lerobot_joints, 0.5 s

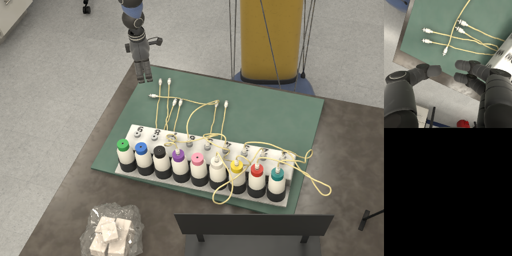R joints 107 62 -111 104 -81 6 118, 717 -476 154, 1 1 -100, 97 23 1, 26, tips 0 -25 159, 15 23 160, -15 24 161. Torso joints 785. Base. Camera 2120 -38 1548, -63 -13 -77, -10 99 -8
{"j1.pos": 106.6, "j2.pos": 61.8, "j3.pos": -111.1, "j4.pos": 104.3, "j5.pos": -81.1, "j6.pos": 5.7, "j7.pos": 118.2, "grip.pos": 17, "thumb_x.pos": 0.0, "thumb_y.pos": -24.7, "thumb_z.pos": 158.7, "index_x.pos": 15.2, "index_y.pos": 23.2, "index_z.pos": 160.5, "middle_x.pos": -15.2, "middle_y.pos": 23.8, "middle_z.pos": 160.5, "t1.pos": 785.3, "forward.pos": 0.0, "left.pos": 0.0, "turn_left.pos": 0.0}

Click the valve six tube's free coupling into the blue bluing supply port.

{"j1.pos": 108.3, "j2.pos": 61.5, "j3.pos": -117.7, "j4.pos": 104.6, "j5.pos": -76.2, "j6.pos": 5.2, "j7.pos": 118.4, "grip.pos": 17, "thumb_x.pos": 0.0, "thumb_y.pos": -24.7, "thumb_z.pos": 158.7, "index_x.pos": 15.2, "index_y.pos": 23.2, "index_z.pos": 160.4, "middle_x.pos": -15.2, "middle_y.pos": 23.8, "middle_z.pos": 160.6, "t1.pos": 784.8, "forward.pos": 0.0, "left.pos": 0.0, "turn_left.pos": 0.0}
